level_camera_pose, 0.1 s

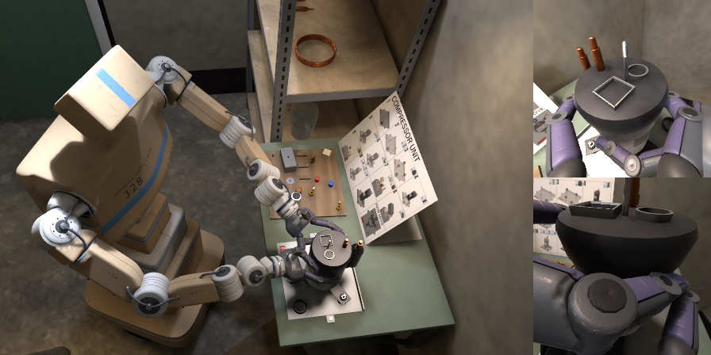R 221 1247 538, 92 27 28, 29 -1 -96, 106, tips 0 -60 146, 0 62 147. L 220 1200 540, 71 34 -61, -66 5 -75, 108, tips 0 62 147, 0 -63 147. Base. Camera 2181, 3 84 55, 100 -4 0
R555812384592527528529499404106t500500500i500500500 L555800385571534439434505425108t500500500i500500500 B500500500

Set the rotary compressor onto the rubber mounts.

R555811384592526528530499405091t500537497i500444492 L555800385571534439433505426093t500463498i500556492
